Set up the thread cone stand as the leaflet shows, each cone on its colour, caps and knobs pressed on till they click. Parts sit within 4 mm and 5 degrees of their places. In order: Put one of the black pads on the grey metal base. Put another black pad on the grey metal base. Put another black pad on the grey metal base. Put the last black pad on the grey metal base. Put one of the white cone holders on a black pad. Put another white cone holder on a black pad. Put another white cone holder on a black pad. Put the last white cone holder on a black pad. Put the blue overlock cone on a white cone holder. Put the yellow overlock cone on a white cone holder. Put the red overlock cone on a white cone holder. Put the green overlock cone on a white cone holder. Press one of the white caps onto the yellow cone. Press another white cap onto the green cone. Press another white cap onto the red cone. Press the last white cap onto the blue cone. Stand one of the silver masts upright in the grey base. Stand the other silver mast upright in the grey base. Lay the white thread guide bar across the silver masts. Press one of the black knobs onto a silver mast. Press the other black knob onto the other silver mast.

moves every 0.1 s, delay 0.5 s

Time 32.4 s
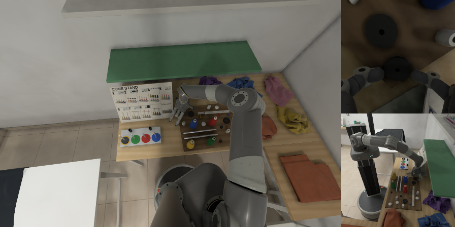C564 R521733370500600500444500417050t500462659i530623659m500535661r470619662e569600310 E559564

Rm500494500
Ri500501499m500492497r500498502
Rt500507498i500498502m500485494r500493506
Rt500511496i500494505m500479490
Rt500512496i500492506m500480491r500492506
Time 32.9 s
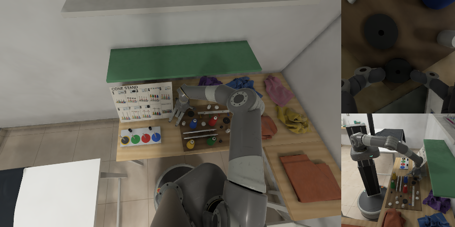C564 R521734370500600500444500417044t500465658i530622659m500532661r470624657e568601311 E559564

Rt500512495i500491506r500492506
Ri500494505r500492506
Ri500498501r500492505
R500500500i500501499r500492505
R500496500i500499501r500492505
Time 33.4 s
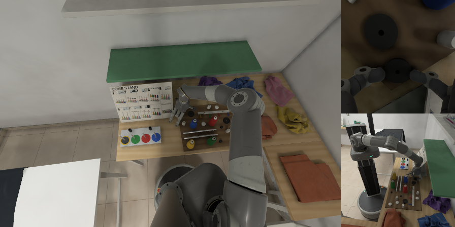C564 R521734370500600500444500417044t500464659i530618663m500532661r470619662e568601311 E559564

R499489499i500495503r500492505
R494476494i500495503r500492505
R487465488499500499500i500498501r500494503
R476459479497499498500i500498501
R465458471497498498500
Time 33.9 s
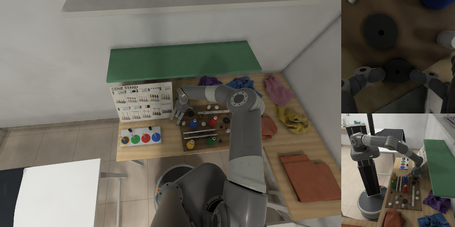C564 R521734370500600500444500417044t500464659i530608670m500531661r470607670e568601311 E559564

R457460468497497498500i500497501r500498501e482470496
R453463468497497498500
R451467469497498499500i500497501r500497501
R450470468497498499500i500496502
R448475467498498500500i500495502
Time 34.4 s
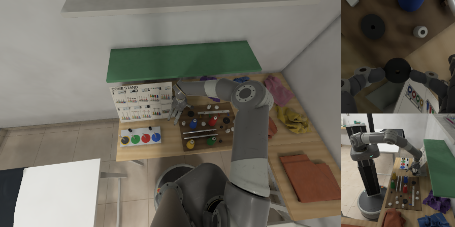C564 R513717363502600498445499416044t500464659i530604673m500531661r470598675e567588309 E559564

R446481467e471491498
R444489467500499500500e468497499
R443495467501499501500i500498501e464500499
R443500466502499502500e462502499
R444503466502499502500e461505498
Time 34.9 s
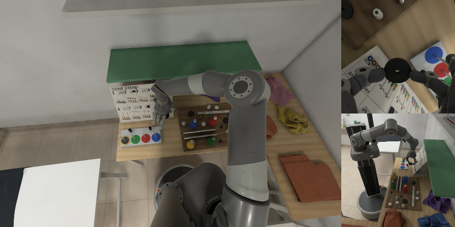C564 R487698345504600494449497414044t500464659i530599674m500531661r470594676e554574306 E559564

R446506466502499502500e459507496
R450508468503499502500e463509495
R462507475
R476505484501500502500
R489502493
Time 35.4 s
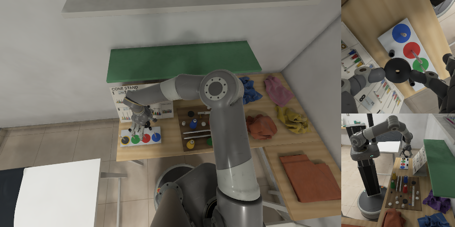C564 R456695326503600496451498413044t500464659i530595676m500531661r470594676e535571305 E559564

hold
hold
hold
R500505500
R500510500501500500500
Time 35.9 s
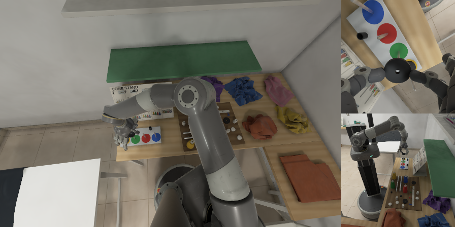C564 R435698313501600500451500413044t500464659i530594676m500531661r470594676e517575303 E559564

R500511501
R500510500
R500511500
R500515500
R500527500
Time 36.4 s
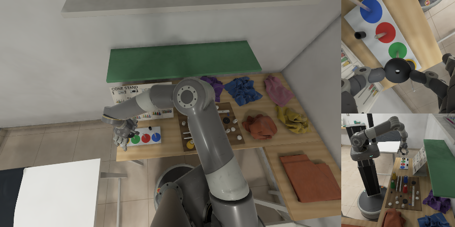C564 R434700313500600500451500413044t500464659i530594676m500531661r470594676e516576303 E559564

R501539500
R500542500
R500539500e493528504
R500528499
R501517499
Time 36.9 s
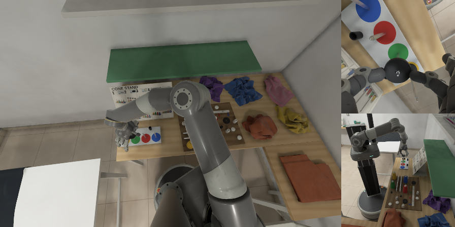C564 R434707313500600501451501413044t500464659i530594676m500531661r470594676e514580304 E559564

R500507500
R500502500
hold
hold
Rt500509496m500485494
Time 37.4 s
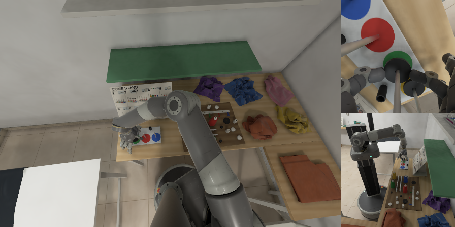C564 R434727313500600500451501413044t500464659i530594676m500531661r470594676e510594305 E559564

Rt500503499m500495498
Rt500499501m500501500
Rt500498504m500502500
Rt500497505m500503500
Rt500499502i500507497m500505503r500507497
Rt500499499i500517491r500517491
Ri500523486r500517491
R501498499i500520487r500516490
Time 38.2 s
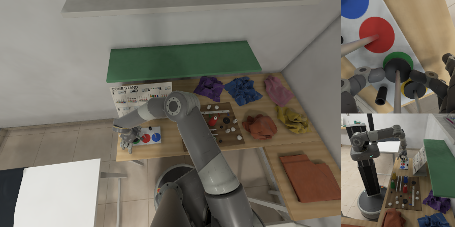C564 R434728313500600501451501413045t500464659i530594676m500532661r470594676e509595306 E559564

R503488499i500514490r500514490
R507476500499501500500i500509493r500511491
R518463502498505500500r500509493
R529455505498509500500t500501499i500503497
R537454514498513499500t500502499i500501499m500496499e541465501
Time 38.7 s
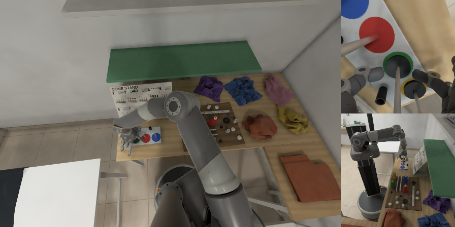C564 R434728313500600501451501413052t500462661i530612667m500537663r470610669e509595306 E559564

R540457523498517499500t500500499i500501499m500499500r500504496
R543468528498519500500t500502500i500499501m500497499r500502498
R547480528498520499500t500500499i500501499m500501498r500504496
R553491527499520498500
R558499528499520498500t500499500i500501499m500501499e539493498
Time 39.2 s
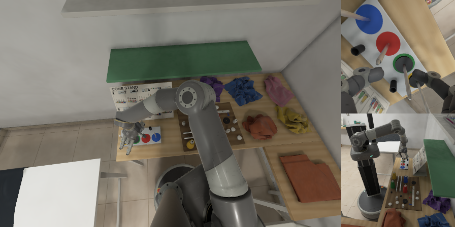C564 R444710315500600499443499418052t500462660i530624658m500537663r470621660e519582306 E559564

R561504527499520498500e540498498
R561506527500520499500
R560507526500520499500
R560507524500520499500
R561508524501520499500
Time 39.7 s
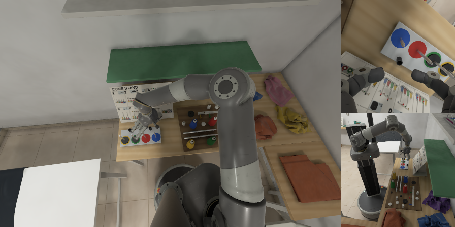C564 R470698330500600497417498444049t500463659i530625657m500535661r470621660e542569305 E559564

R561508524501520499500e532503494
R560509523501520499500e532506494
R559512522501520500500
R552516521502521500500
R542522520502521500500
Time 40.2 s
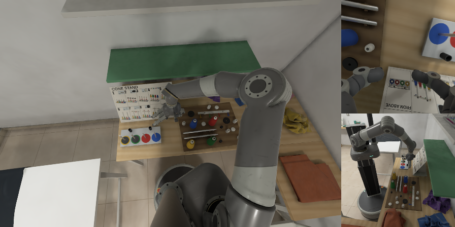C564 R504701344500600496402499480050t500462660i530625657m500535661r470622660e562568303 E559564

R527529521501521499500
R514533522501521499500
R503528518501516499500
R498519512501510499500
R497509505502505499500
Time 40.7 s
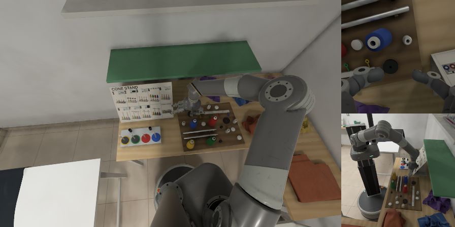C564 R535709357499600498402499520050t500462660i530625657m500535661r470622660e579572300 E559564

hold
hold
hold
R499513501
R499526501e500524506
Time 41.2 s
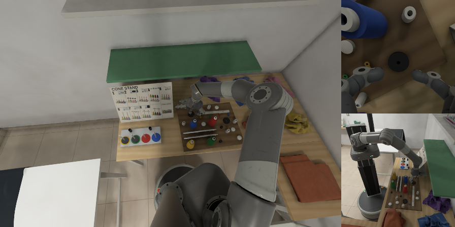C564 R540723366500600499412500548050t500462660i530625657m500535661r470622660e577585305 E559564

R500527500e500522505
R501519500
R500509500
R500504499500500500500
hold
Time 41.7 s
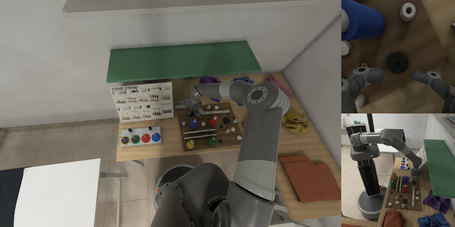C564 R540727367500600500413500548050t500462660i530625657m500535661r470622660e576587306 E559564

Rt500505499m500496499r500503497
Rt500505498m500495498
Rm500495499
Rm500495500
Rm500495500
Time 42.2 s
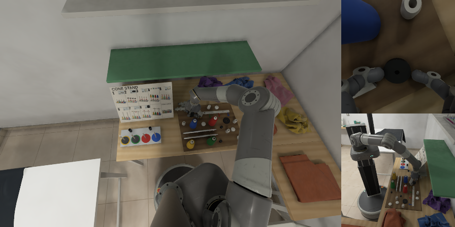C564 R540734367500600500412500548050t500462660i530625657m500535661r470622660e576594308 E559564

Rt500506499i500499501m500496498
Ri500496504m500495498r500502498
R500500500t500507498i500494505r500500499
Rm500493497r500499501
Rt500507498i500496503m500492497r500499500
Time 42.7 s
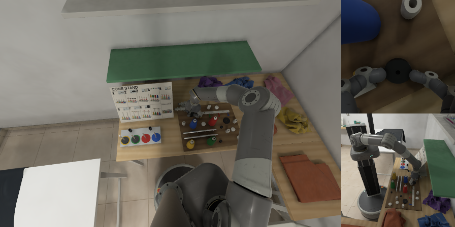C564 R540734367500600500412500548042t500466658i530625657m500531660r470621661e576594308 E559564

Ri500494504m500491497r500500499
R500499500t500508497i500493505m500490496r500499500
R500495500i500493505m500489496r500494504
R501488499i500494504m500488495
R503473494500502500500t500509497i500495503m500487495r500494505
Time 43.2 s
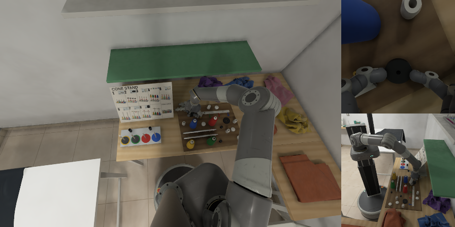C564 R540734367500600500412500548041t500467658i530619662m500531660r470617664e576594308 E559564

R503460488500504500500t500509496i500495503r500494504
R495451478500505499500t500510496m500486494r500494504
R484448469500506499500i500496502m500485494
R469454465500506499500t500511495i500496502m500484493r500495503e489454483
R456466464499507499500
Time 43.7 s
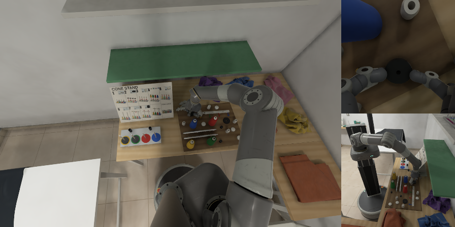C564 R540730366500600500413500549041t500467659i530610668m500531660r470612666e576592307 E559564

R445478466499507499500t500512495i500497502m500483493r500496502
R439485470499507499500i500497502m500482492r500496502
R437490472498507500500t500513495i500496502m500481492r500496502
R437492474499507500500t500513494i500496502m500480491r500496502e464496504
R437493474499507501500t500514494i500496502r500496502
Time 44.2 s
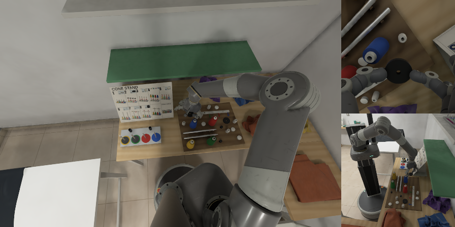C564 R531705352502600502418500558041t500467659i530604671m500531660r470605671e576567299 E559564

R436493474499507501500i500496502m500479490r500496502
R437494474500507501500
R438496473500507501500
R440500472500507501500t500514493i500498501r500498501e460506500
R444504473500506502500e463510501
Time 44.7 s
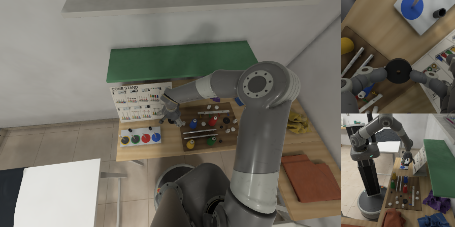C564 R498698335503600500427502569041t500468659i530600673m500531660r470600674e556558298 E559564

R457506479500505502500e471509500
R473505487e481506499
R488503493500501501500e492503500
Re499500500
hold
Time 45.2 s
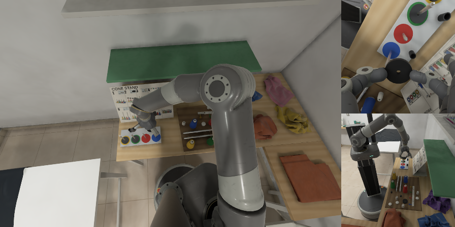C564 R464696320502600499438501578041t500468659i530596675m500531660r470596676e533559298 E559564

hold
R501504500500500501500
R501509500
R501511500
R500511500
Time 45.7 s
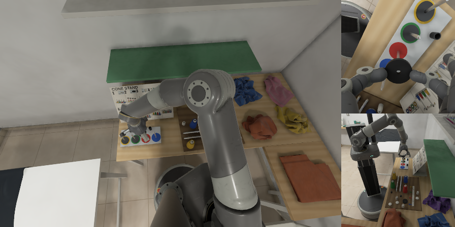C564 R453698315500600500441501581041t500468659i530596676m500531660r470596676e523562298 E559564

R500512500
R501515500
R501527500
R500539500e490527510
R500542500e490530510
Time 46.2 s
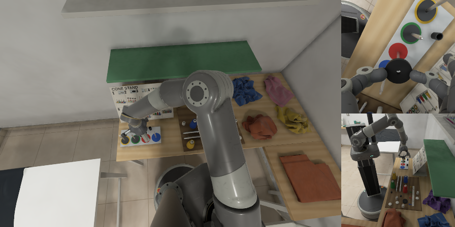C564 R453702315499600499441500581041t500468659i530596676m500531660r470596676e523563299 E559564

R500539499
R500529500
R500517500
R501507500
hold
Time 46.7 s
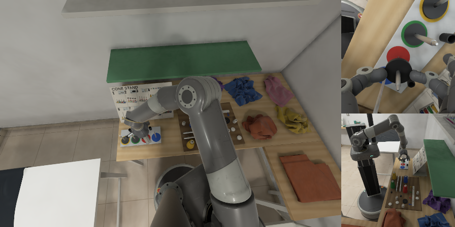C564 R453717315500600499441501581041t500468659i530596676m500531660r470596676e519572302 E559564

hold
hold
R500500500t500511495m500484494r500499500
Rt500504498m500494498
Rt500499500m500501500r500501500
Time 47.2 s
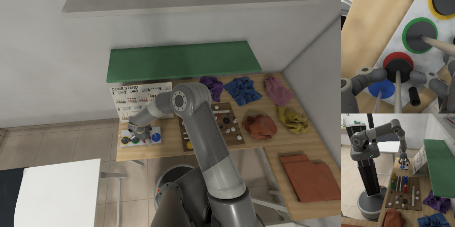C564 R453728315500600499441500581041t500468659i530596676m500531660r470596676e515582305 E559564

Rt500497500m500502500r500501500
Rt500496500m500504501
Rt500493503i500507497m500506504r500506497
Rt500495502i500518490m500504503r500517491
Rt500497501i500520488r500517490
R501498500t500499500i500518488r500516490
R503489500500501500500i500514490r500510492
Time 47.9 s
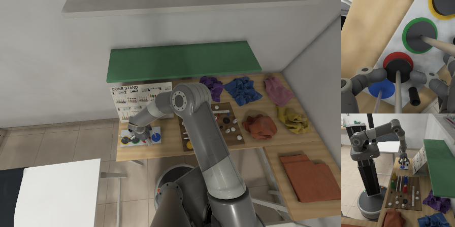C564 R453728315499600499441500581042t500467659i530596676m500532660r470596676e515582305 E559564

R509480500i500509493r500511491
R524475503499503501500i500506495r500508493
R540474505498506501500t500501499r500506495
R553478509498507500500t500502499i500500499m500496499r500502499
R560483513498507500500t500501499i500501499m500499500r500502499
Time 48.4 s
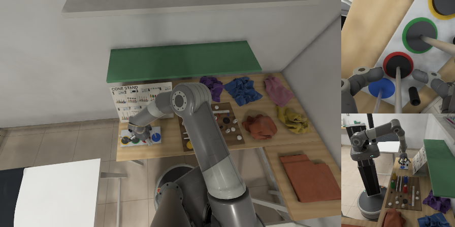C564 R454728315499600500441500581052t500461661i530614665m500537664r470612667e515582304 E559564

R562485515498508500500t500502500i500499501m500496499r500499501e552484497
R561486517498509499500t500504499i500496504m500494498r500496503
R561487518499508499500t500505499i500493506m500492497r500493506
R560488517499508499500t500499500i500501499m500502499r500502498
R561488517500508499500
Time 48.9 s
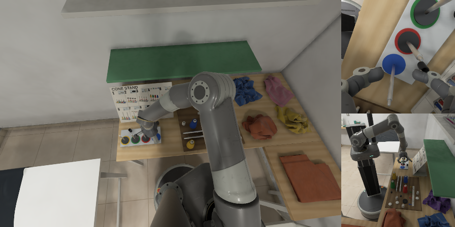C564 R470716318498600498447500585051t500462660i530624658m500537663r470624657e530569303 E559564

R562489517500508499500
R562490516500508499500r500502498e539493486
R562492515500508498500e537495485
R562495514500509498500t500499500i500501499e533498486
R562497513500509499500
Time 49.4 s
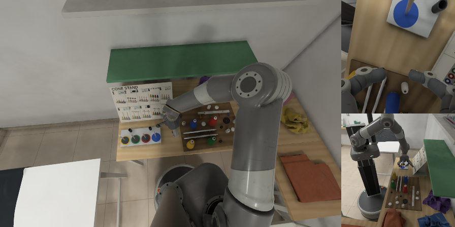C564 R504708327498600497461502592040t500466659i530619662m500529661r470620661e556560299 E559564

R563498512500508499500
R564498512501508498500
R564499511501508498500
R563499511500508498500
R564501510500508498500e527510489
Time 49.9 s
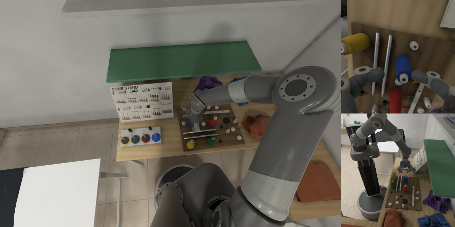C564 R539703336500600497477503597049t500463660i530624657m500535662r470624657e577556291 E559564

R562504510501508499500
R556512510501509500500
R549521511501509500500
R540533512501508500500
R533540512502508500500
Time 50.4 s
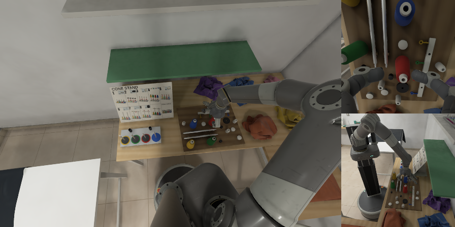C564 R574702343501600497492503600049t500462660i530625657m500535662r470625657e593558284 E559564

R521534510502506500500
R512523507502504500500
R504511504
hold
hold
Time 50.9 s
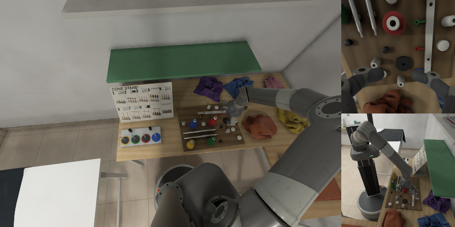C564 R603712349501600498509502600050t500462660i530625657m500535662r470625657e606571282 E559564

hold
hold
R500515500
R500528500
R500528500
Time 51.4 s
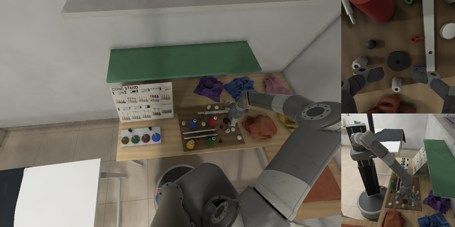C564 R610723352500600500515500599050t500462660i530625657m500535662r470625657e609581285 E559564

R500520501e502517503
R499511500
hold
hold
Rt500504498m500496498
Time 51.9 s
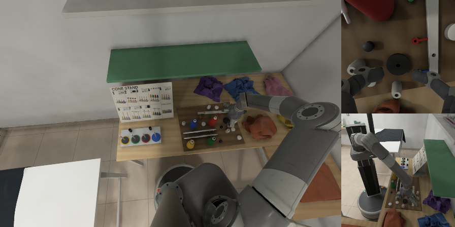C564 R610729352500600500515500599050t500462660i530625657m500535662r470625657e609586287 E559564

Rt500505498
Rm500496499
Rm500495500
Rt500499500m500497499
Rt500501500i500496503m500495498r500496503
Rt500504499i500494505m500492498r500494505
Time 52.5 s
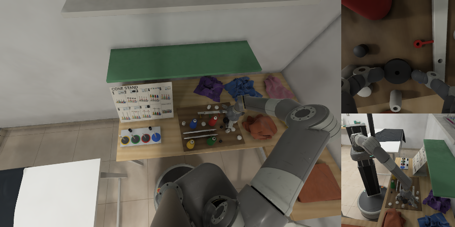C564 R610734352500600500515500599049t500463659i530625657m500535661r470625657e609590288 E559564

Ri500494505r500494505
Rt500505498i500496504r500495504
Rt500506498i500495504m500492498r500495504
Ri500494505r500494505
R500500499t500507497m500491497r500494504
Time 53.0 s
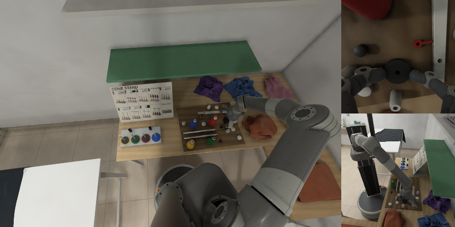C564 R610734352500600500515500599042t500465658i530624657m500530660r470624657e609590288 E559564

R500496499i500495503m500490496r500495504
R499489500t500508497i500497502m500489496r500496503
R494476501t500508497i500497502m500488496r500496502
R488464501499501499500t500509497i500496503m500487495r500497502
R477454501i500495503m500486495r500497502
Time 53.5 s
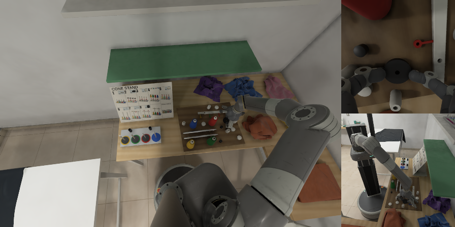C564 R610734352500600500515500599042t500465658i530616664m500530660r470616664e609590288 E559564

R466449502499500498500t500510496m500485494r500497502
R457451500498500497500
R450458498i500496502m500484493r500497502e472464500
R443471494498500498500t500511496i500496502m500483493r500496502e471472502
R439483489498500498500i500495503m500482492r500496502
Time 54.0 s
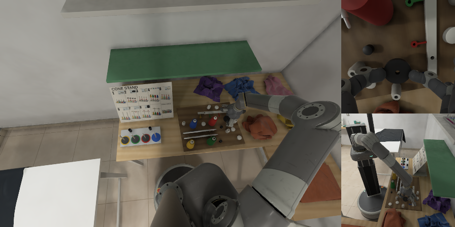C564 R607724352501600500516500599041t500466658i530610668m500530660r470608669e607581286 E559564

R436491487t500512495i500496502m500481492
R436494486499499499500i500496502r500496502
R437496484t500513494i500496502m500480491r500496502
R437497483e468492507
R437498482t500514494i500496502m500479490r500496502e469494507
